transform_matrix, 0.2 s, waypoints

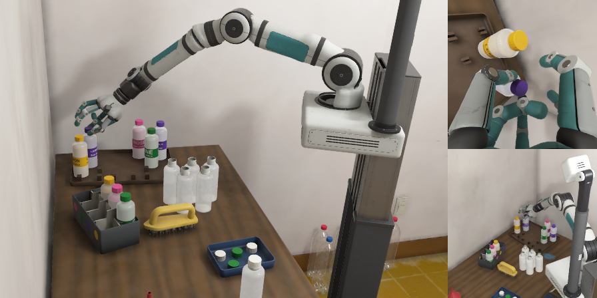R 903 -19 153, 66 27 -70, 56 -80 22, 59, tips 0 -27 146, 55 -17 147, 34 46 146, -16 22 147, 20 7 93. Base. Camera 226 1565 854, 11 -90 -41, -99 -15 6
matrix: 0.501 0.562 0.658 0.903 0.537 -0.798 0.273 -0.019 0.679 0.217 -0.702 0.153; gripper: 0.059; thumb: 0.000 -0.027 0.146; index: 0.055 -0.017 0.147; middle: 0.034 0.046 0.146; ring: -0.016 0.022 0.147; little: 0.020 0.007 0.093
base: 0.000 0.000 0.000

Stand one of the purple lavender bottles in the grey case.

matrix: 0.501 0.562 0.658 0.903 0.537 -0.798 0.273 -0.018 0.679 0.217 -0.702 0.152; gripper: 0.048; thumb: 0.000 -0.019 0.147; index: 0.055 -0.018 0.147; middle: 0.033 0.046 0.146; ring: -0.012 0.017 0.147
